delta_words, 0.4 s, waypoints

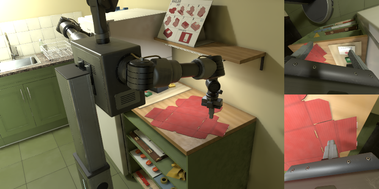R 350 778 1241, 0 100 0, 84 0 -54, 0. L -250 635 1564, 25 94 -23, 0 24 97, 110. Base. Camera 843, -4 43 90, 100 8 0

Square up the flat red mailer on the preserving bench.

R right 0 L right 16 down 82 near 71 tipnear 4 cw 24 tipright 13 B500500500
